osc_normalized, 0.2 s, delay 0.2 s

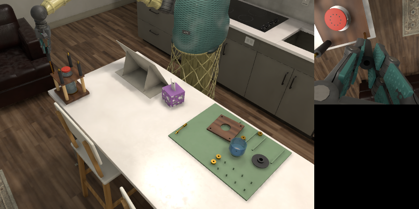R 889 -649 354, 5 -4 -100, 62 -78 6, 17. Base. Camera 1883 649 1250, -65 -34 -67, -47 88 1

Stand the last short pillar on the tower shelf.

[0.005, -0.009, -0.042, 0.023, 0.015, -0.001, 1.00, 0.000, 0.000, 0.000]
